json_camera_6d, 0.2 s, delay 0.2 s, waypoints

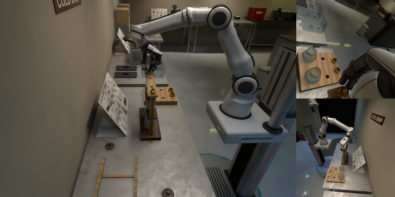R 6 -192 1234, -2 85 52, 65 -38 66, 37, tips 21 37 177, 34 95 178, 9 95 178, -14 57 94, -30 55 85. Base. Camera 840, 3 -85 -53
{"arm": {"position": [0.006, -0.192, 1.234], "rotation": [-0.762, -0.349, 0.545, 0.647, -0.383, 0.659], "gripper": 0.037, "thumb": [0.021, 0.037, 0.177], "index": [0.034, 0.095, 0.178], "middle": [0.009, 0.095, 0.178], "ring": [-0.014, 0.057, 0.094], "little": [-0.030, 0.055, 0.085]}, "base": [0.000, 0.000, 0.000]}

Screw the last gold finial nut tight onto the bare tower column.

{"arm": {"position": [0.007, -0.192, 1.232], "rotation": [-0.996, 0.027, -0.089, -0.090, -0.525, 0.846], "gripper": 0.037, "thumb": [0.021, 0.037, 0.176], "index": [0.034, 0.095, 0.178], "middle": [0.009, 0.095, 0.177], "ring": [-0.014, 0.057, 0.094], "little": [-0.030, 0.055, 0.084]}, "base": [0.000, 0.000, 0.000]}
